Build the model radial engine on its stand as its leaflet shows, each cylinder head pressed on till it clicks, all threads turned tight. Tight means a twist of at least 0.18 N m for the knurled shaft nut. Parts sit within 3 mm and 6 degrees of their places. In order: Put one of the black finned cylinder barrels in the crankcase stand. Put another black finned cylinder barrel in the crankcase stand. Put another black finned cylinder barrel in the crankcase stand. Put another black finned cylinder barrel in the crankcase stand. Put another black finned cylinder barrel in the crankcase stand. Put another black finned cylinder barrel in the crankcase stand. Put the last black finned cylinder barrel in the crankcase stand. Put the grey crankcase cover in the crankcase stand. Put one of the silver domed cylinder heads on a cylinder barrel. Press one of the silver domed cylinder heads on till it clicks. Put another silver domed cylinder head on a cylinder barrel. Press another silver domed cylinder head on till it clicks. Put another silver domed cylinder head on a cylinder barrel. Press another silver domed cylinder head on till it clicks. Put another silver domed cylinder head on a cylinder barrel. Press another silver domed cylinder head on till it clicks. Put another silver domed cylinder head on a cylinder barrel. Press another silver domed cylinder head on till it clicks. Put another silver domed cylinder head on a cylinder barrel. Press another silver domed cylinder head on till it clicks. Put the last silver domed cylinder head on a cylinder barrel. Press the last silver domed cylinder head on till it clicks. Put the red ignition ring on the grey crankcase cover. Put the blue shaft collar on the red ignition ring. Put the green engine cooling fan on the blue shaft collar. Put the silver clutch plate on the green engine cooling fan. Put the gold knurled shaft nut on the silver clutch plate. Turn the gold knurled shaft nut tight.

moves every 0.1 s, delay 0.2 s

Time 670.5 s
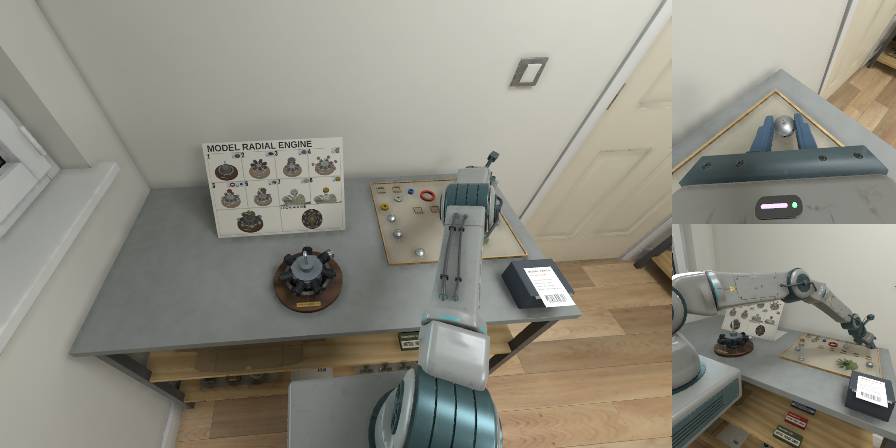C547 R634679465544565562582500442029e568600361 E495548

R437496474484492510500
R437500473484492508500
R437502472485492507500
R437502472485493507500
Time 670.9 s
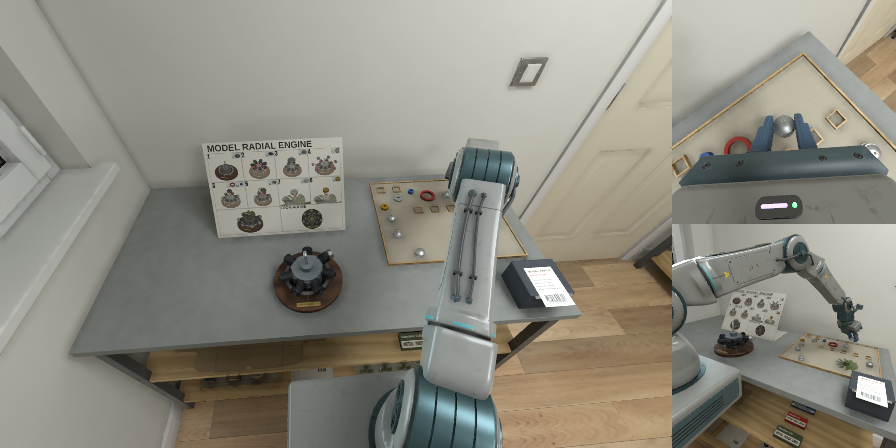C547 R611673456527583550588500452029e564579357 E495548

R438502471484493507500
R438501472484493506500
R438501471484493506500e482487497
R438501471484493505500e482490498
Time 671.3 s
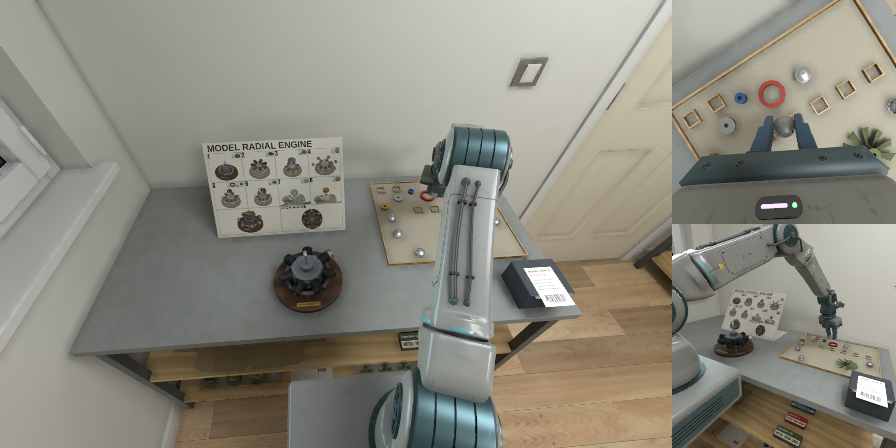C547 R585673445514593533593500462029e556569354 E495548

R439501471484493505500e480493499
R439501472484493505500e478496500
R440500471484493504500e477499502
R440499472484493503500e477501502
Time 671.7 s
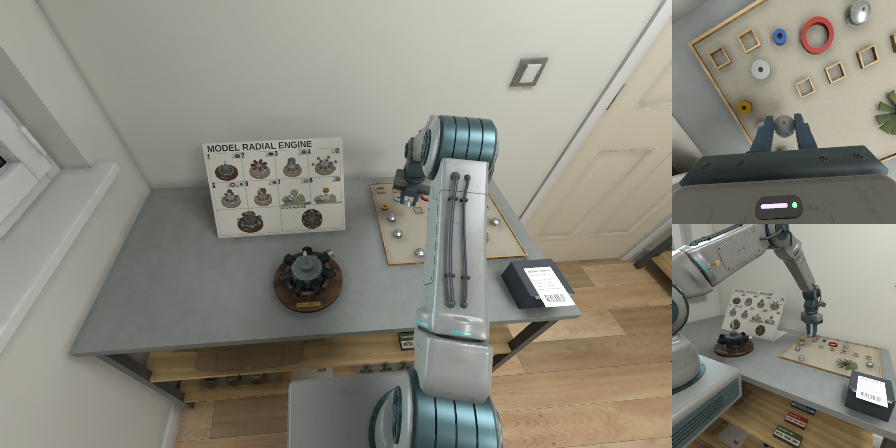C547 R560673433504599514596500472029e548564353 E495548

R439499472484493503500
R440499472484493503500
R440499471484493503500
R441498471484493502500
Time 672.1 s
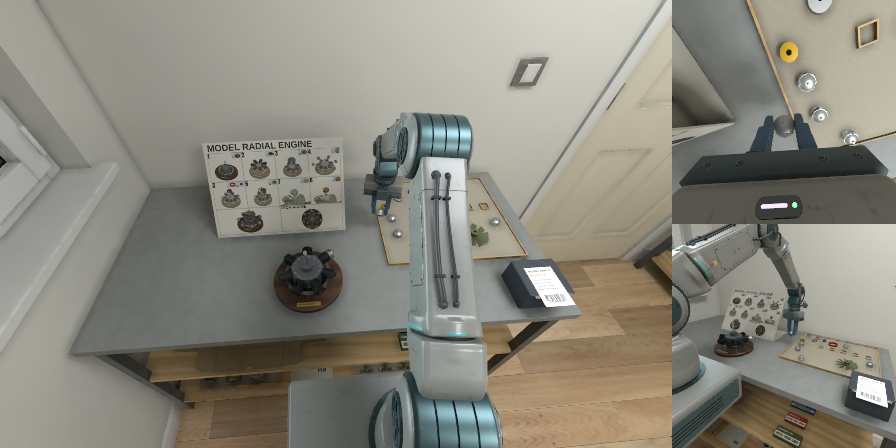C547 R535673422499600492598500482029e538564354 E495548

R441498472484493501500
R441498472484493501500
R443499473484493501500
R446500474484493500500
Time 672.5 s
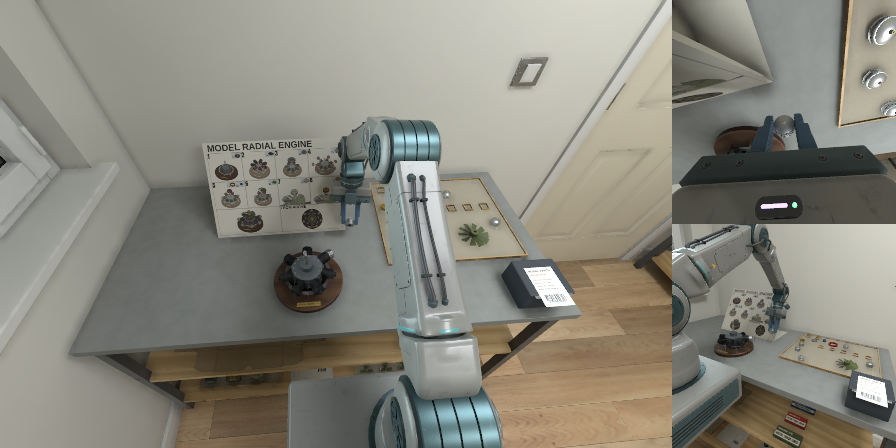C547 R510672410498595470600500492029e527567355 E495548

R454505477485494500500
R462508481487495500500
R475509487491496500500
R485506492494497500500
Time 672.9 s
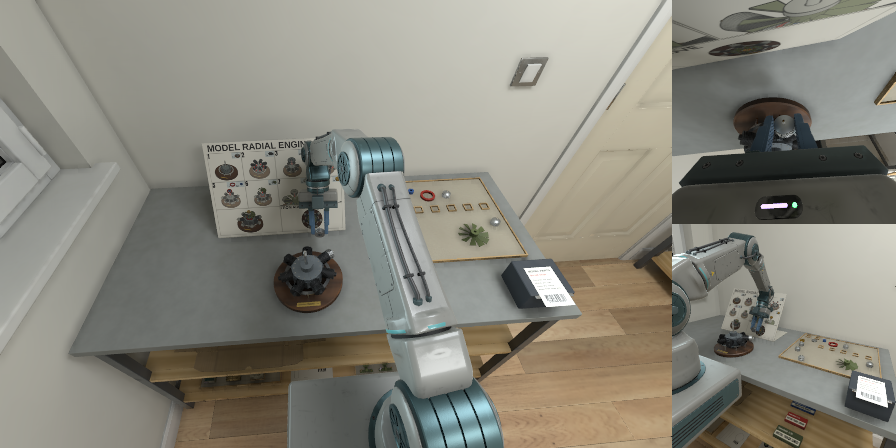C547 R488672400501586449600500502029e515577358 E495548

R494503497
R498501499
hold
hold
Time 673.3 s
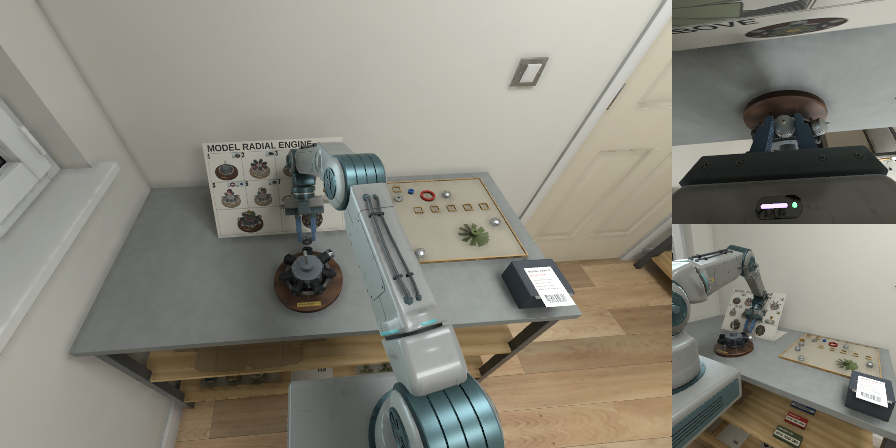C547 R481675396504581441600500507029e510585359 E495548

hold
R501503499
R501505497
R501506496499500500500
R500505496
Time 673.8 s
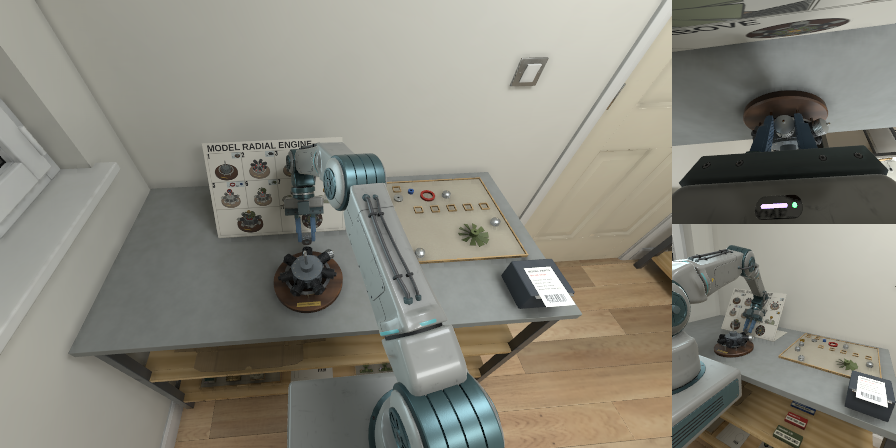C547 R481676396504581441600500507029e510585359 E495548

R500505494
R500503493
R500501493
R500501494
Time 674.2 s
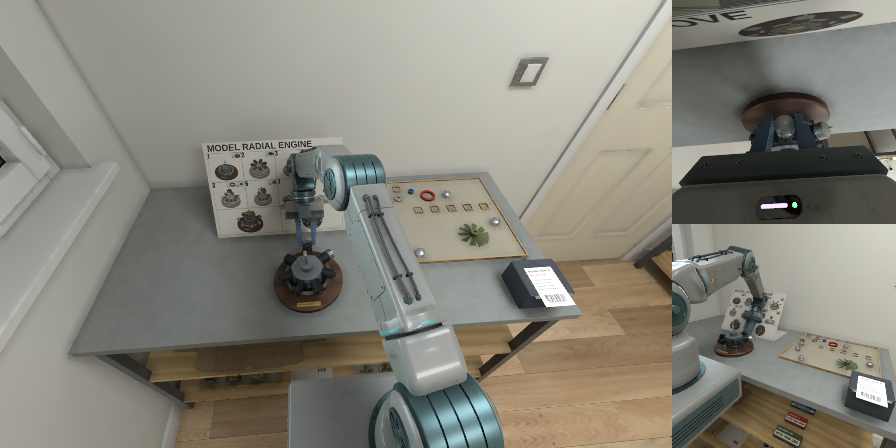C547 R481678394504580441600500507029e510585359 E495548

R500502496499500500500
R500502499498500500500
hold
hold
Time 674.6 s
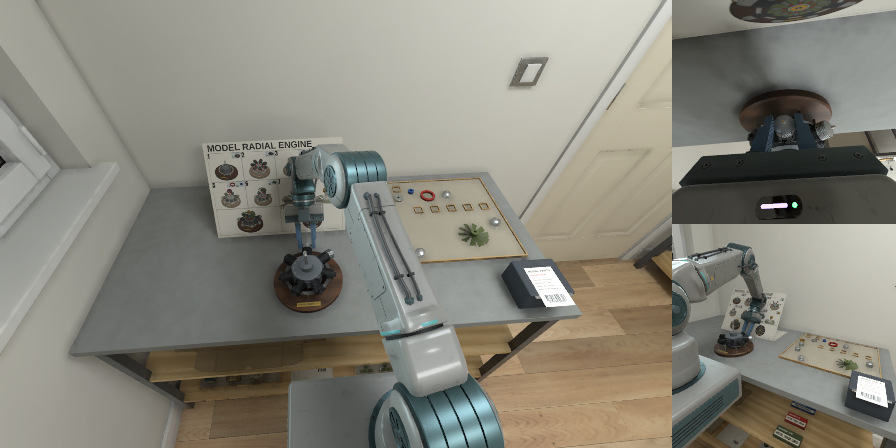C547 R481678392504580441600500507029e510584359 E495548

hold
R500502499500500500510
R500502499500500500509
hold
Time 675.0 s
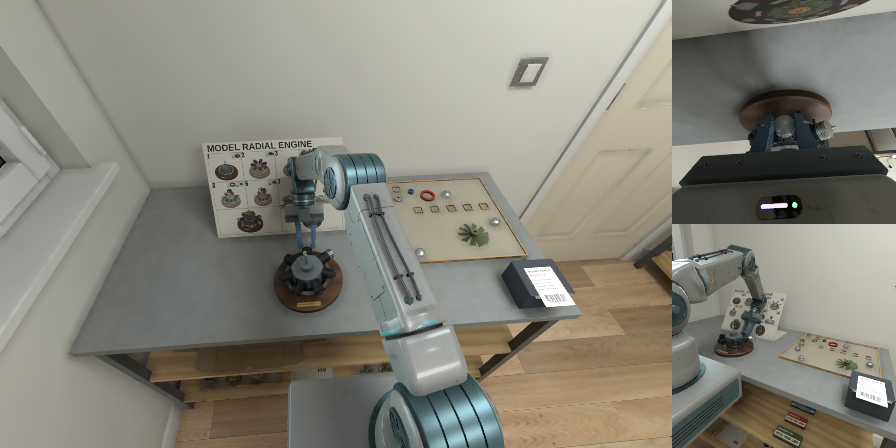C547 R481679392504579439600500507030e510585359 E495548

R500499500
R500492502
R500479506499499499500
R500476507
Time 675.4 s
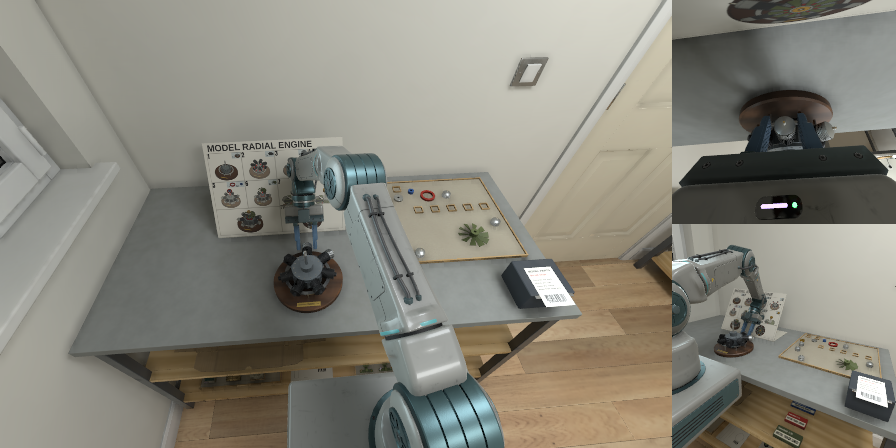C547 R481679391504579439600500507038e510585359 E495548

R500486504
hold
hold
hold
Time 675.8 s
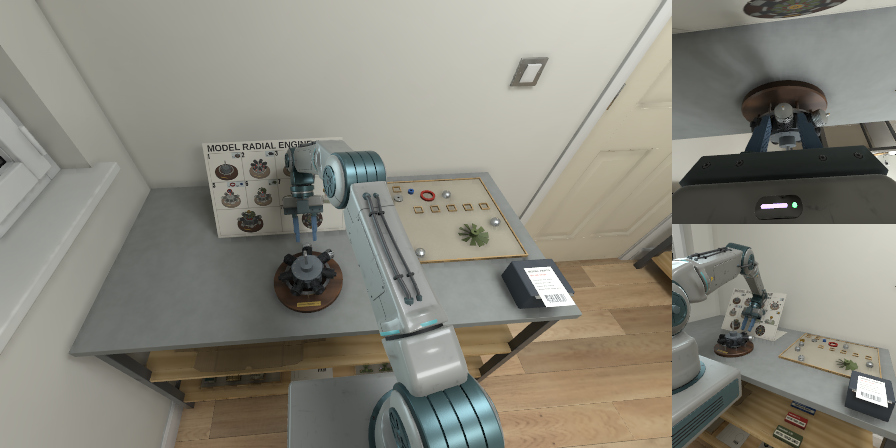C547 R481672394505579439600500507038e510583359 E495548

R500500500500500500462
hold
hold
hold
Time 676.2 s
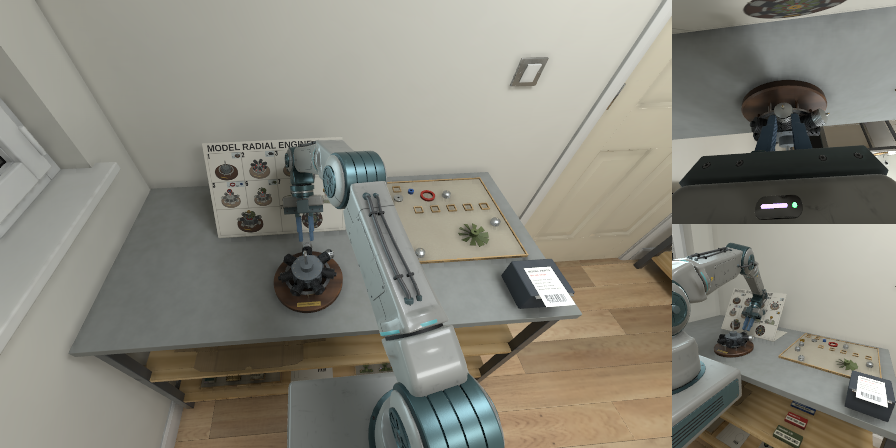C547 R481672394505579438600500507005e510583359 E495548

R500501499
R500503497
R500506495
R500508493
R500511490
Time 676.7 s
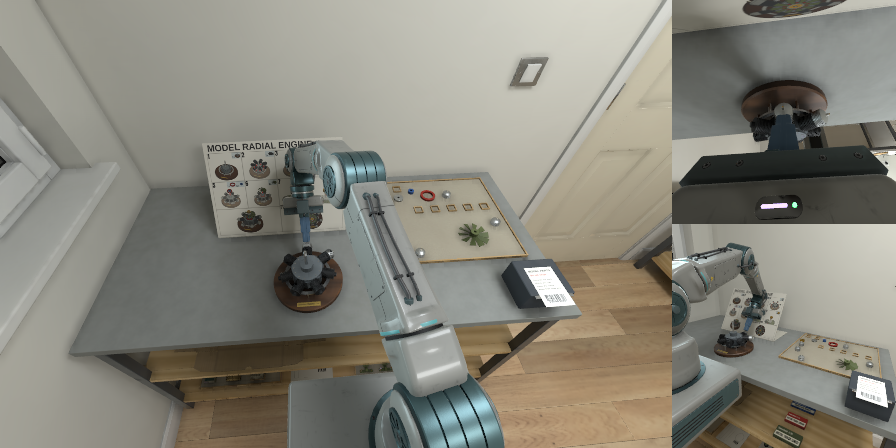C547 R481672393505579438600500507000e510583358 E495548

R500514487
R500516486
R500516485
hold
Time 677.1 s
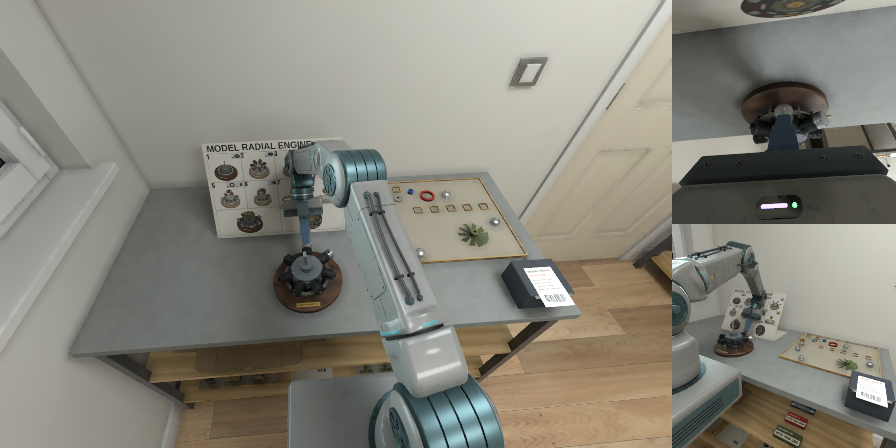C547 R480673393504580440600500507000e510582358 E495548

hold
hold
R499516484
R499517483
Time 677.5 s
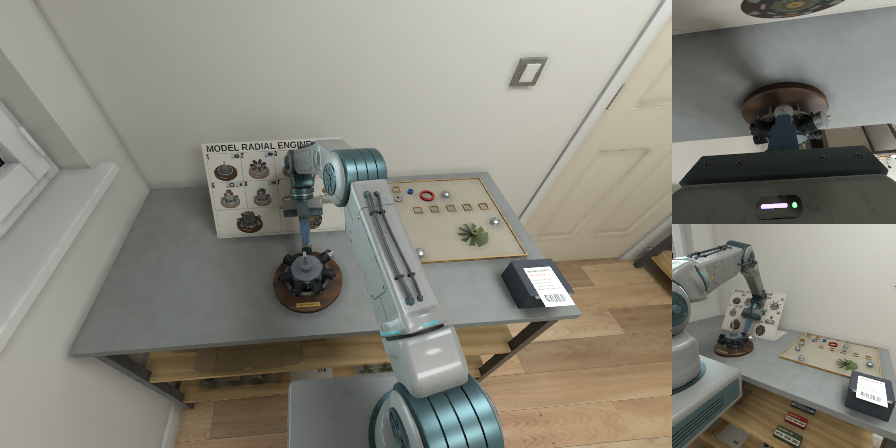C547 R480673393504580440600500507000e510582358 E495548

R499518484
hold
hold
R500516485
R500514487498500500500
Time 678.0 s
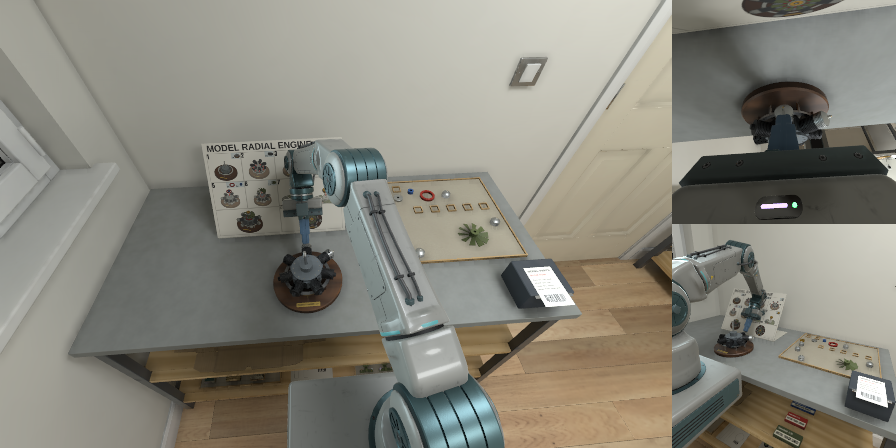C547 R480673393505580441600500507000e510581358 E495548

R500510490
R501506495499500500500
R501499500500500500500
R504492505502501500521
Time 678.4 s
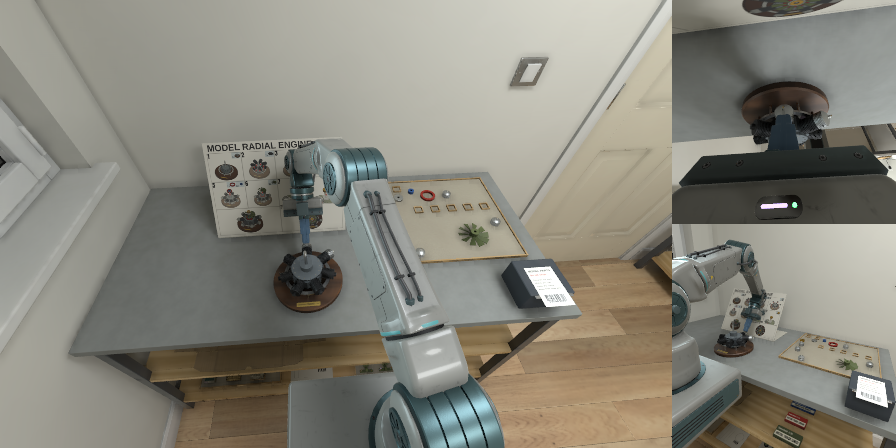C547 R480673393504580441600500507000e510581358 E495548

R514487514506502500500
R528485522512504500531
R543490527517505501500
R552497529520506501500
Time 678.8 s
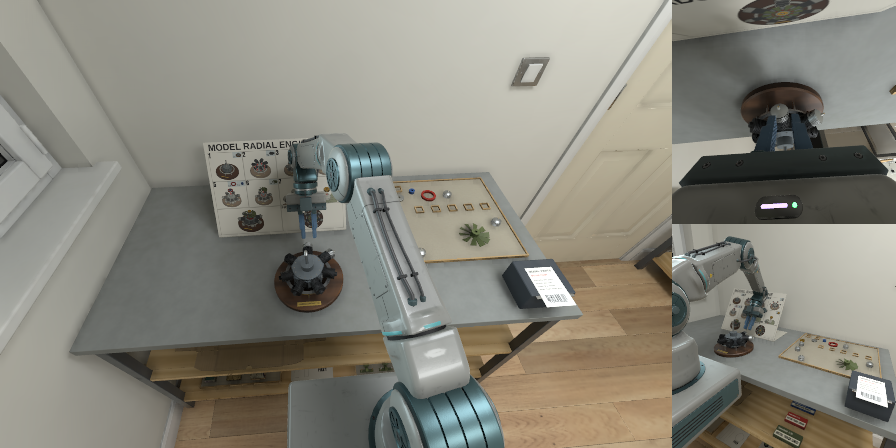C547 R486669398503585448600499504040e514575356 E495548

R557503529520506500500
R557505529519505500500
R556505530519505499500
R557505530519505499500
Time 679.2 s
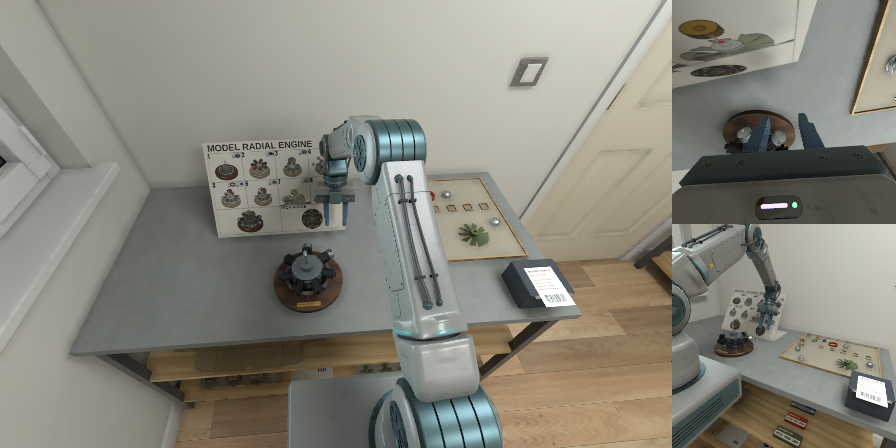C547 R508669410499596473600500496040e525564353 E495548

R557505529519505499500
R558505529519505498500
R558505530518505498500
R557504530518505498500
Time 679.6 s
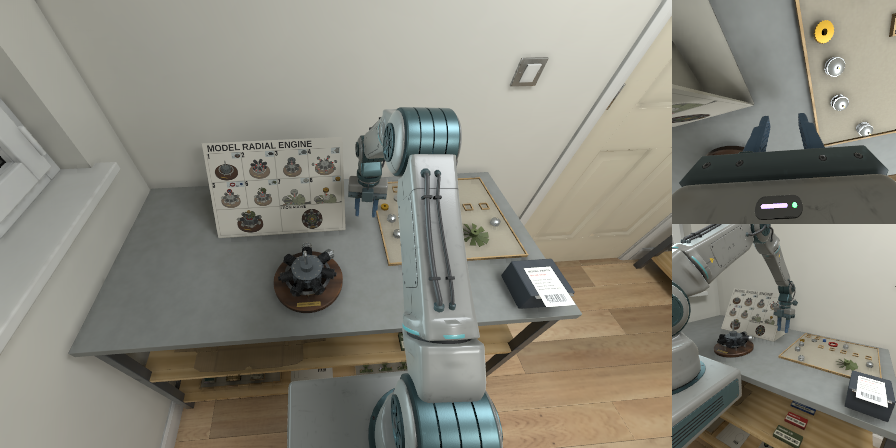C547 R529671420500600496599500489040e533560351 E495548

R558504530518506497500
R558503529519506497500
R558504529519505496500
R559504529518505496500
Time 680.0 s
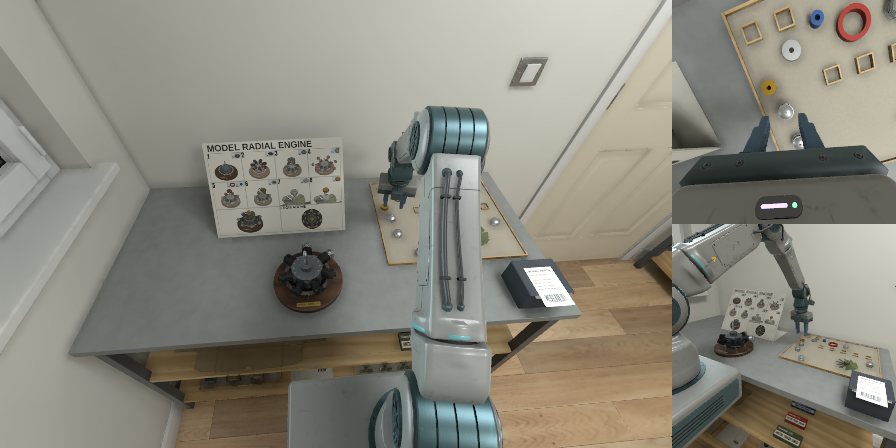C547 R556673434505597524598500480040e545560351 E495548

R559503530518505496500
R559502530518505496500
R557503528518505495500
R553505527517505495500
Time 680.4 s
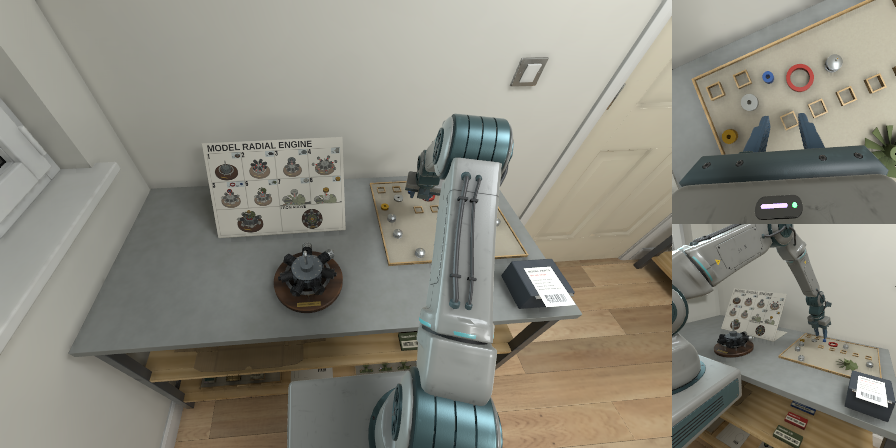C547 R581674446513587547596500473040e556565352 E495548

R545508524515505495500
R538510519512504496500
R525509513509502497500
R516506508506501498500
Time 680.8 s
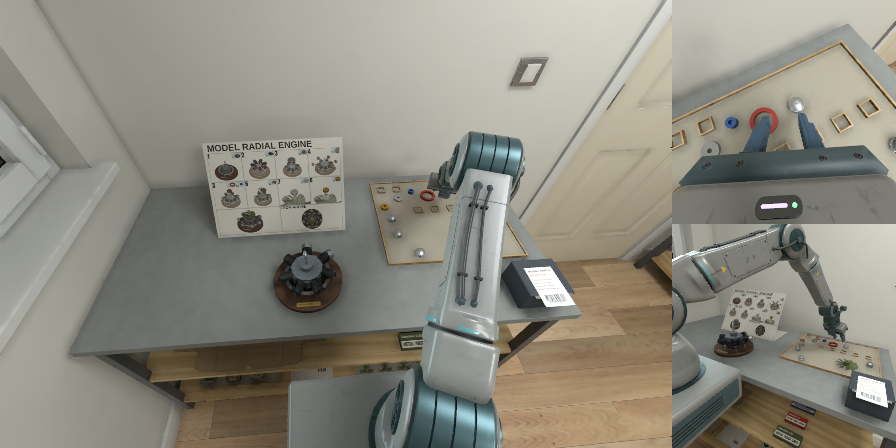C547 R599676454522576562594500467040e562572354 E495548

R506504504
hold
hold
hold
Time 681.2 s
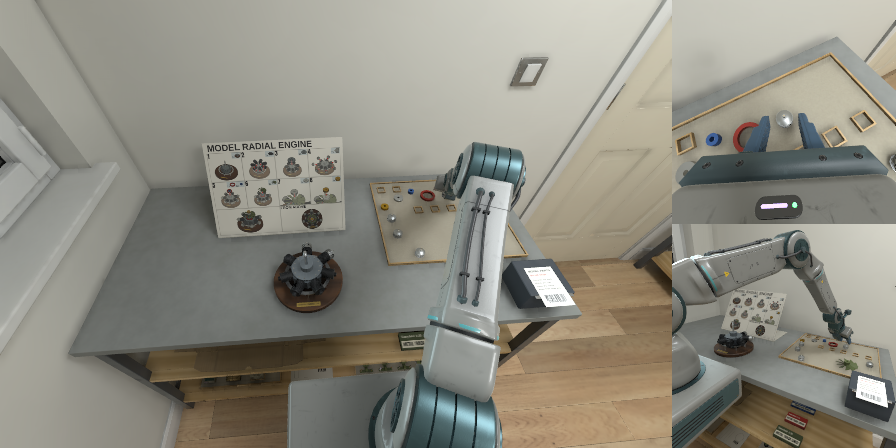C547 R605678457524571566594500466040e566578355 E495548

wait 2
R501504502
R502510505
R504516509
R505518511
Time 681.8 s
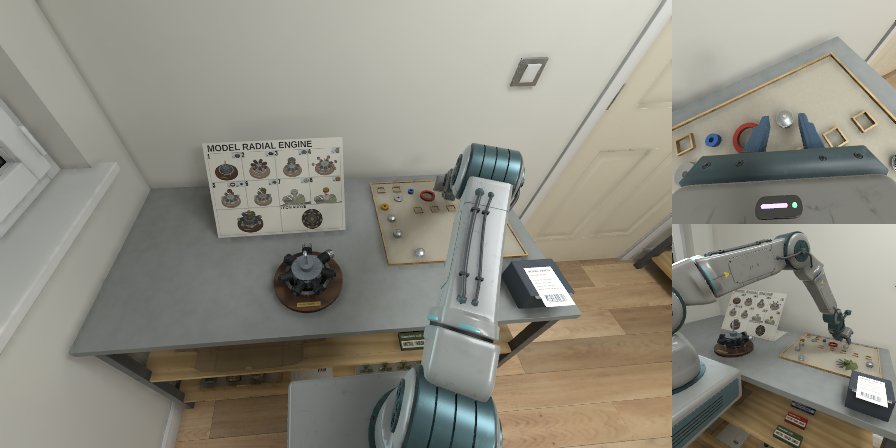C547 R605679458524571566594500466040e566579356 E495548

R504516508
R502510505
R500503503
hold
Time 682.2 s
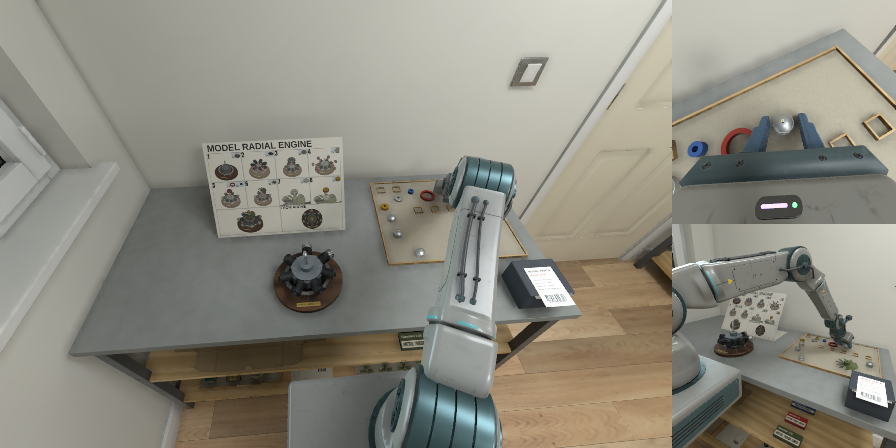C547 R606686461524571566594500466040e567587358 E495548

hold
R500500500501500500460
hold
hold
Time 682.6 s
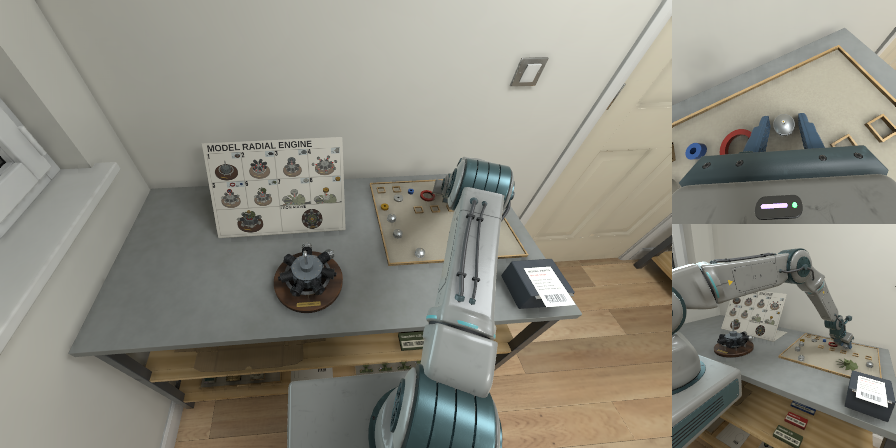C547 R606687462524571566594500466040e568589359 E495548

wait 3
R500497500
R500492499
R498481498499500500500
R495471497497499501500
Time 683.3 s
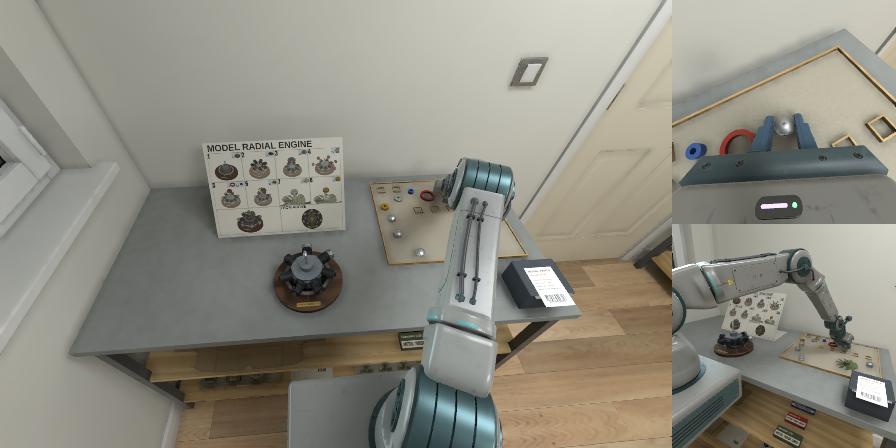C547 R606687462524570567594500466029e568588358 E495548

R490457495495496502500
R486448492493494502500
R483441491493493502500
R481440490492493502500
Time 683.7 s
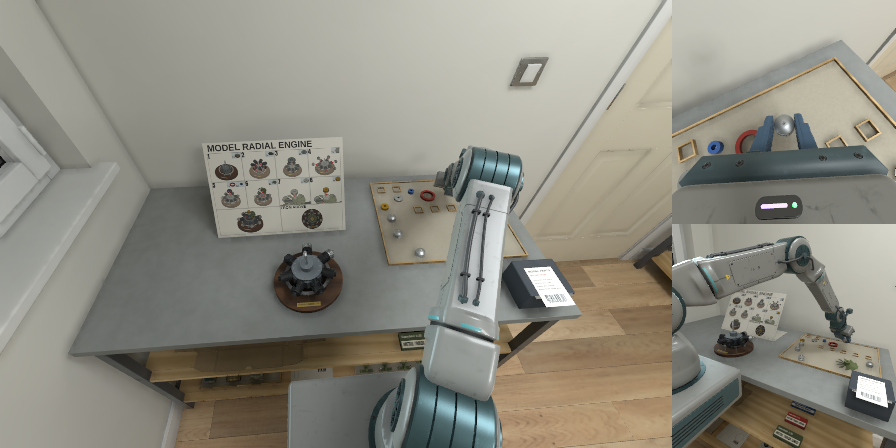C547 R604675461522573565595500468029e568579355 E495548

R481440489491493502500
R479442488490492502500
R473450486489491502500e498475483
R466462482488490502500
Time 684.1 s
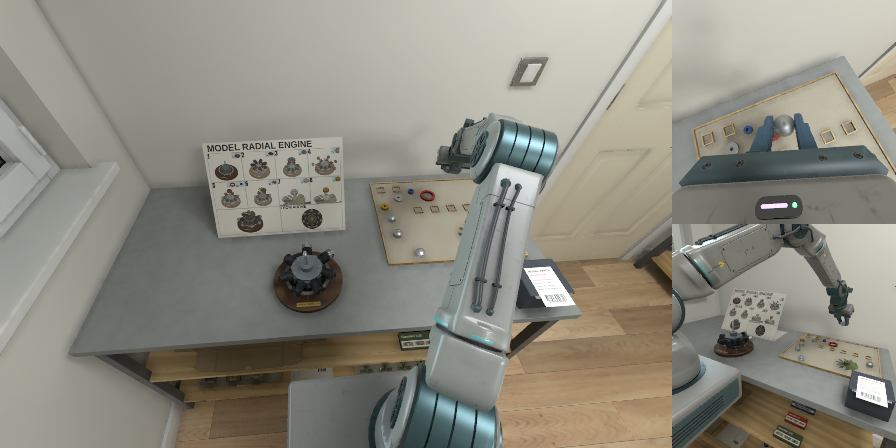C547 R596648456513581557598500478029e567559345 E495548

R456478476486489501500
R446492472484487501500
R440499470483486501500
R440502468483486500500
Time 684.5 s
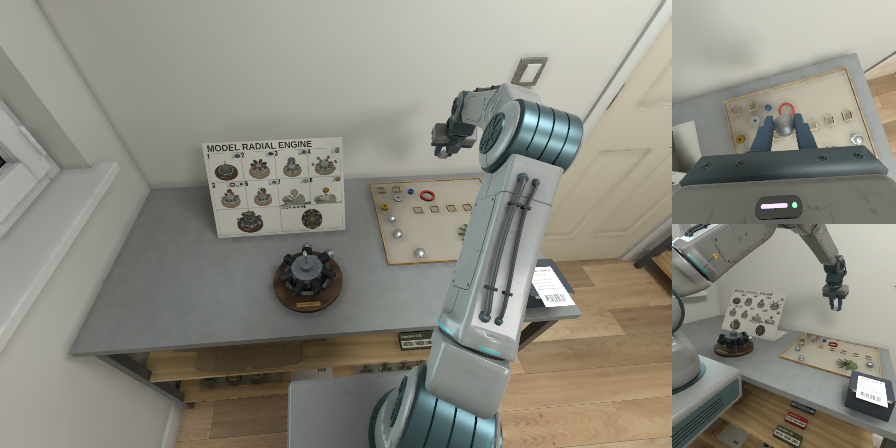C547 R584635450505589546600500491029e565553341 E495548

R441502467483486499500
R441502467483486498500
R441502468483486497500
R441501468483487496500
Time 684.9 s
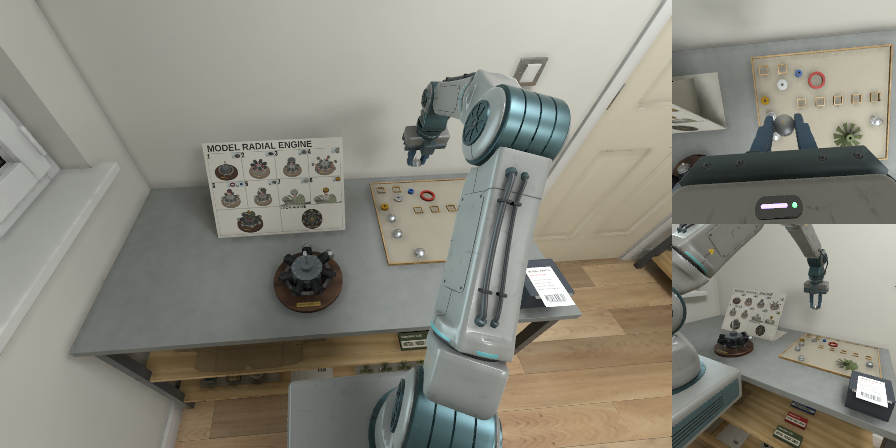C547 R557635436497598522599500513029e554547339 E495548

R442500468483487495500
R443500468484486495500
R443500468484486494500
R443500469485486493500
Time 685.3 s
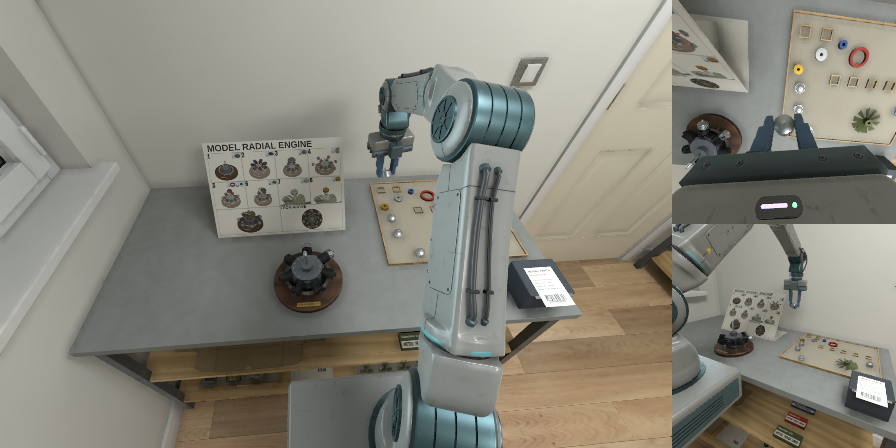C547 R535635424500600501596499529029e545546340 E495548

R443500469485487492500
R445500469485487492500
R445499470486487492500e465516509
R445498470486486491500e463519508
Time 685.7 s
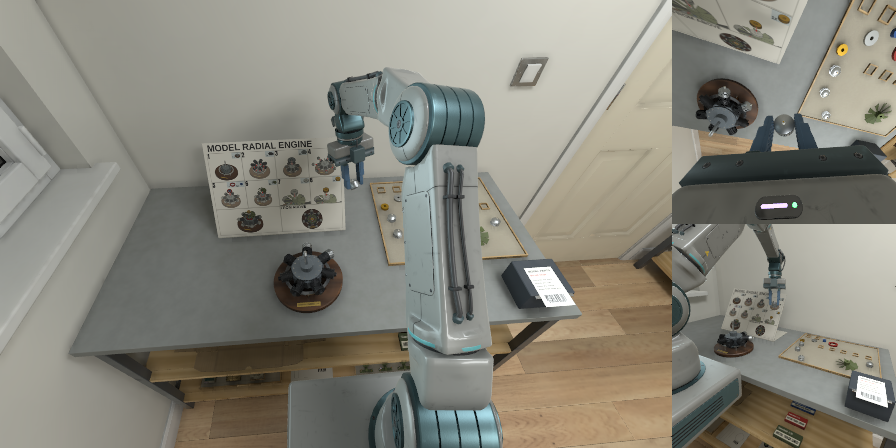C547 R509635410513597478587499550029e528550344 E495548

R445498470487486490500
R446498471488487489500
R449501473489488489500
R454505476490488490500
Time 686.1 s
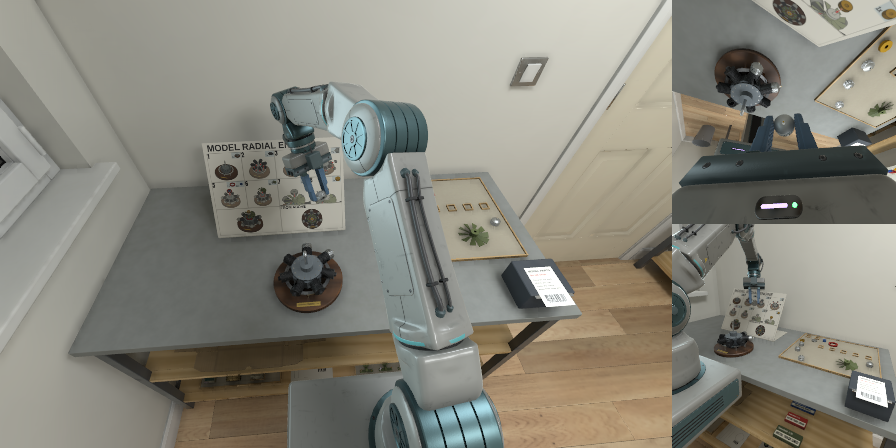C547 R486634397531588465575500566029e511558346 E495548

R465515482492491492500
R477524487495494494500
R487533493497496496500
R491537496498497497500
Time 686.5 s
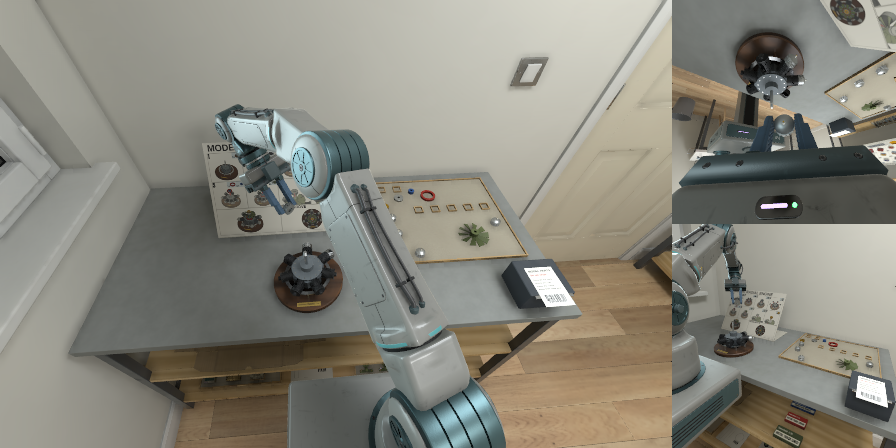C547 R470636389547579461565500576029e498567347 E495548

R493539497498497498500
R493539497498497498500
R493539497498498498500
R493539497499498498500
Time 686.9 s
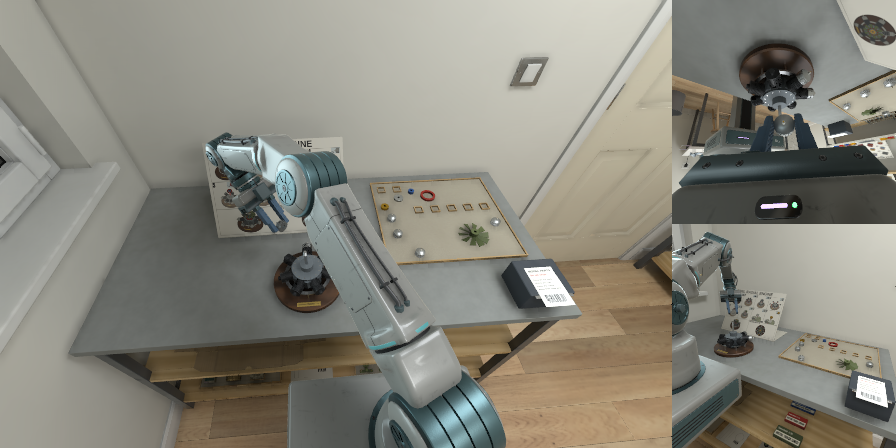C547 R466653386553575460560500580029e490581349 E495548

R494538497499498498500
R494534497499497498500
R496527498
R497517499499499499500
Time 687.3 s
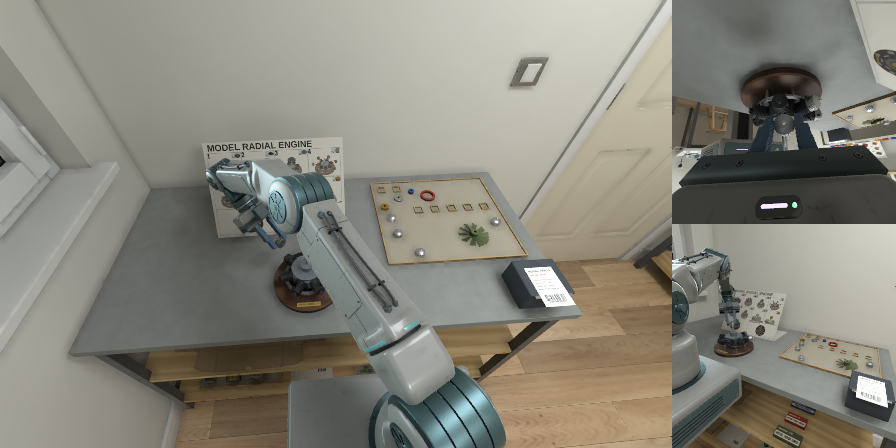C547 R463667385556572460558499581029e486590349 E495548

R499508499
hold
hold
hold
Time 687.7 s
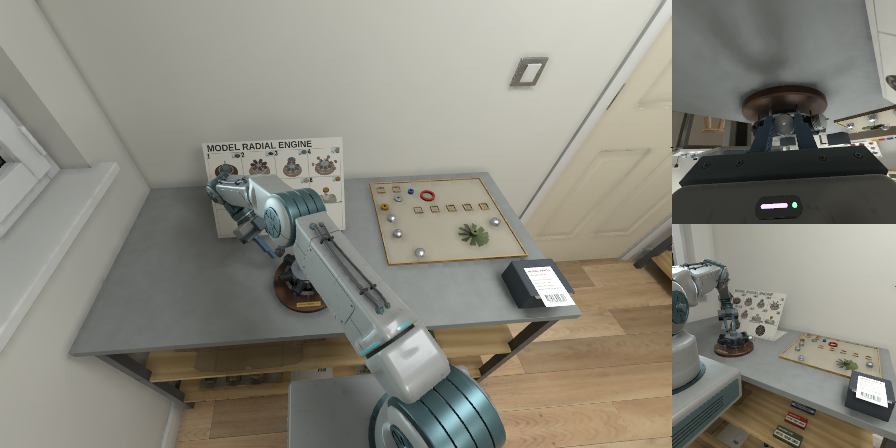C547 R462675384559570460557500582029e483598349 E495548

hold
R503504499
R506508497
R508507496
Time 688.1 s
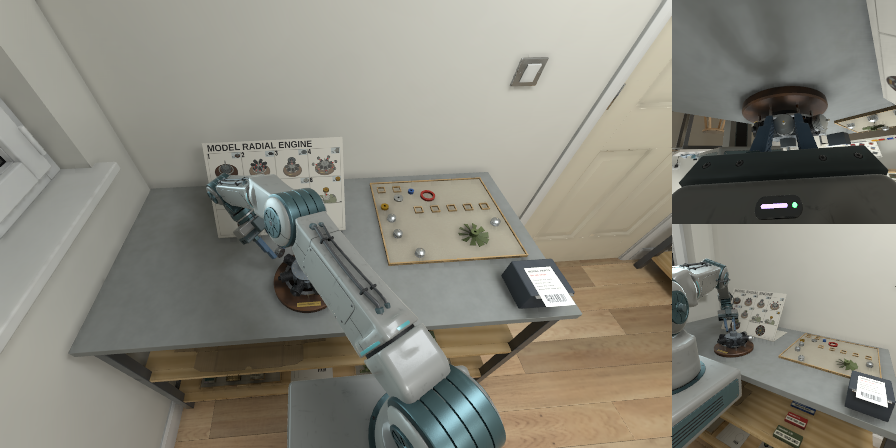C547 R462675384558571460557500582029e483598349 E495548

R507504496501500501500
R505501496
R504501496500500500500
R503502498499500499500
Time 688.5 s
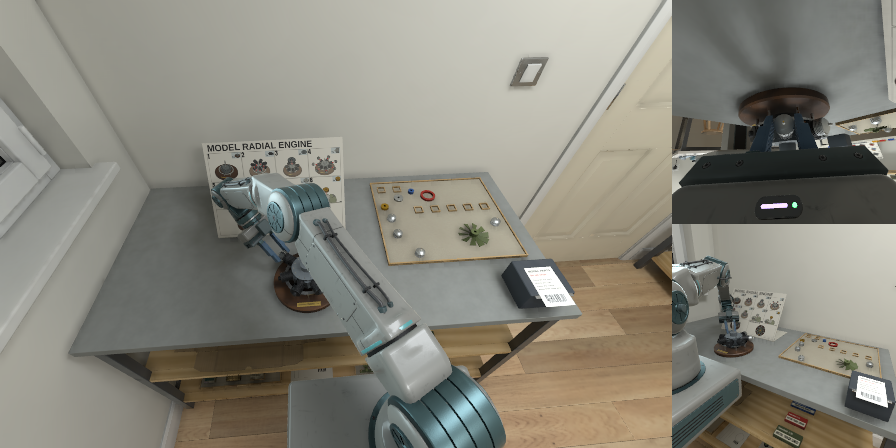C547 R465678383558571460557499582029e485595350 E495548

R501502499499500498500
hold
hold
R501501499499500500500
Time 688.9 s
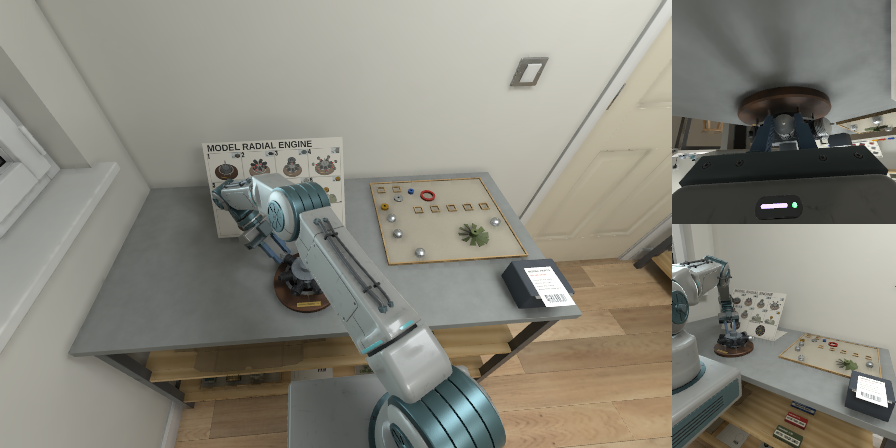C547 R465678382559570460557499582029e485595350 E495548

hold
hold
R501501499500500500510
R501501499500500500509
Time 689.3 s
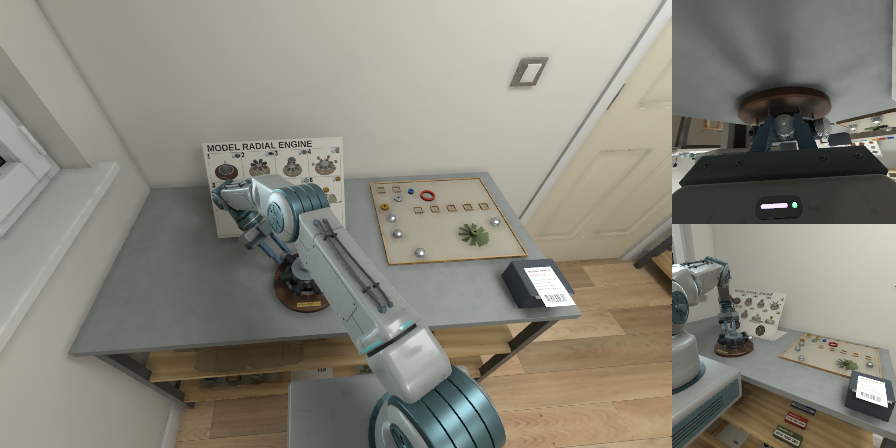C547 R465678382559570459557500582029e485596350 E495548

hold
hold
R500498501501500501500
R497487503504500507500
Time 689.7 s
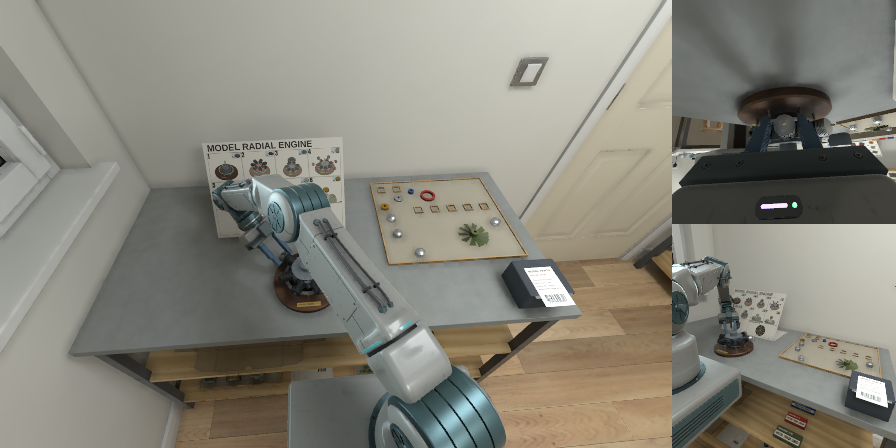C547 R465679382559569459557500582038e485595350 E495548

R494476504507499512500e518458500
R496478503506499510500
R498491501503500504500
hold
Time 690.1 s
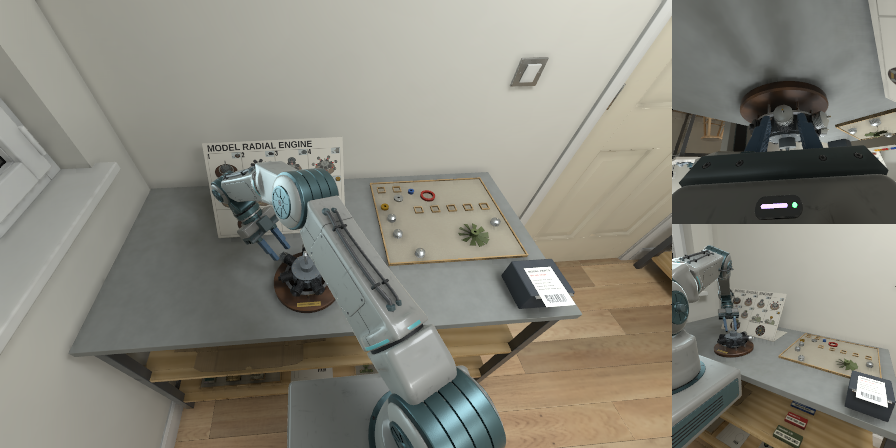C547 R463672383551579465556500583038e490584350 E495548

hold
R501500500500500500462
hold
hold
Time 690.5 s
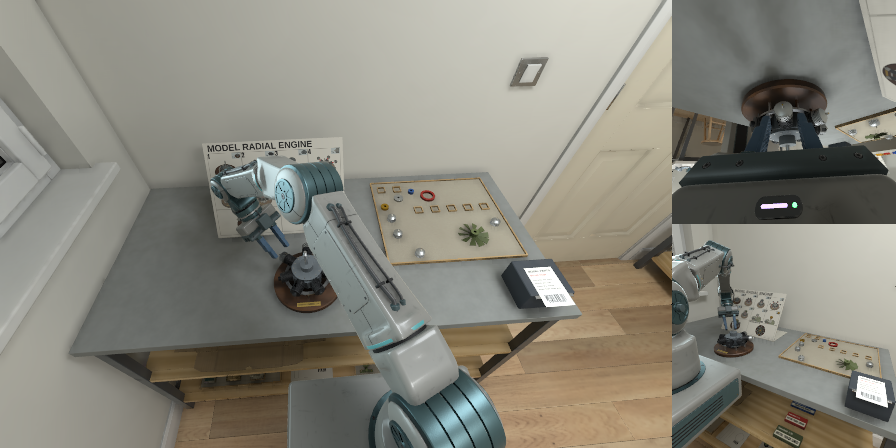C547 R463672383551579465556500583032e490583350 E495548

hold
hold
R501502499
R503505498
R506508497
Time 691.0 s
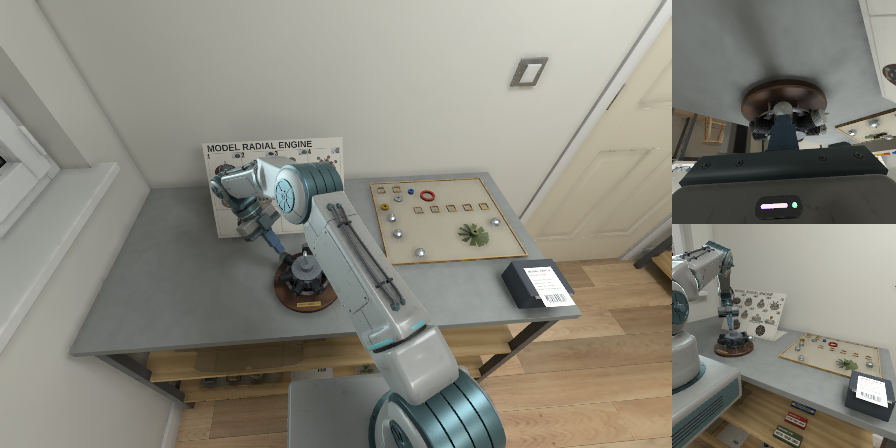C547 R464672383551579465556500583000e490583350 E495548

R507509496
R510513495
R512516493
R513517493
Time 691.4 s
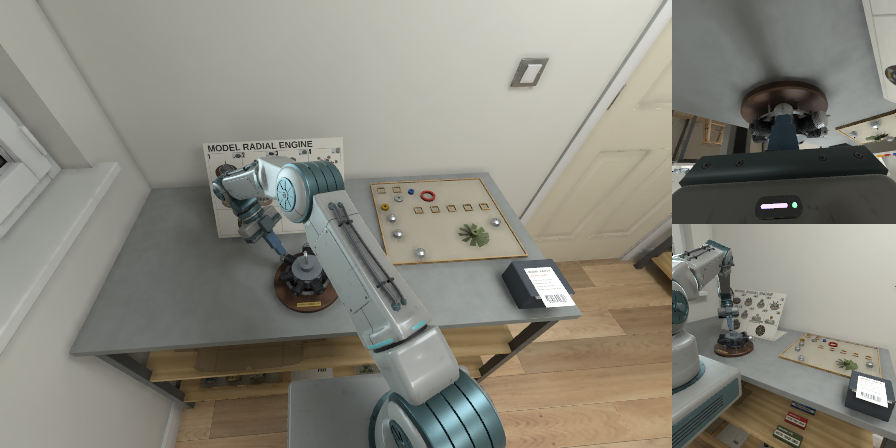C547 R464673383550580466556500583000e491583350 E495548

hold
R514516494
hold
hold
R512515494
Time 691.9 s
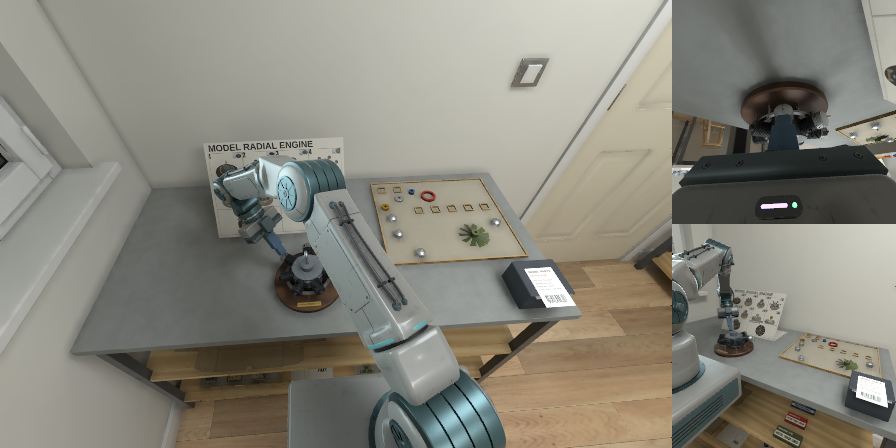C547 R465673383549580467556499583000e492582350 E495548

R511513495
R508510496499500499500
R505505498
R501498500500500500500
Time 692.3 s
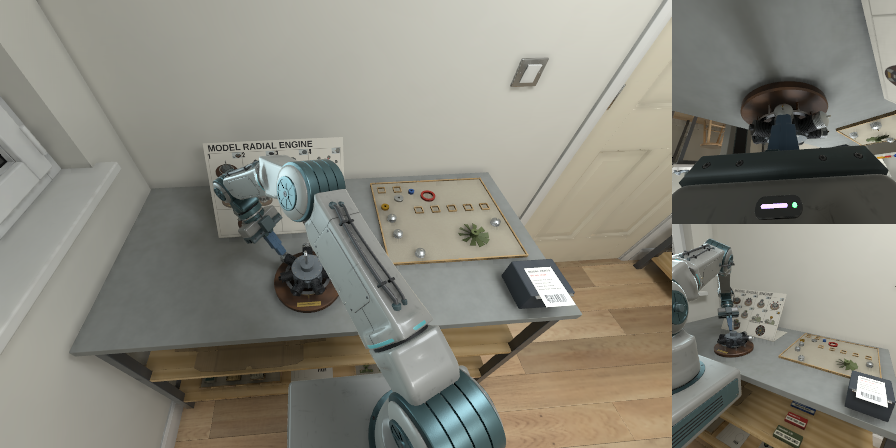C547 R464673383549580467557500582000e491582350 E495548

R500491503501501501517
R506482506504505504500
R514477507506510508523
R529479508509514512500
